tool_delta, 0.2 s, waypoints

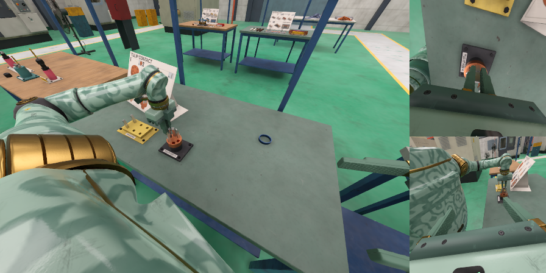R 218 195 65, -93 19 30, 30 -6 95, 110. L -159 397 419, 1 100 0, 50 -1 87, 11. Camera 503, 0 72 69, 100 0 0

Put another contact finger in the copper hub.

L500500507500500500489
